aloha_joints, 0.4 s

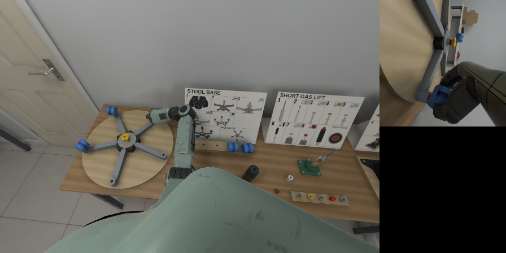R joints 64 29 61 61 -71 -146, 547 -531 852, 64 -51 -57, 63 78 0, 41, tips 18 25 148, 31 84 150, 9 85 150, -14 52 68. Torso joints 654. Base. Head -61 54. Camera 66 -64 1624, 28 -51 -81, -87 -49 0
[1.116, 0.512, 1.073, 1.057, -1.234, -2.545, 0.35, 0.018, 0.025, 0.148, 0.031, 0.084, 0.150, 0.009, 0.085, 0.150, -0.014, 0.052, 0.068, 0.654, 0.000, 0.000, 0.000, -1.059, 0.949]

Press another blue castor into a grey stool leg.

[1.116, 0.511, 1.081, 1.056, -1.237, -2.540, 0.22, 0.022, 0.057, 0.139, 0.029, 0.068, 0.145, 0.007, 0.068, 0.144, -0.013, 0.051, 0.068, 0.654, 0.000, 0.000, 0.000, -1.059, 0.949]
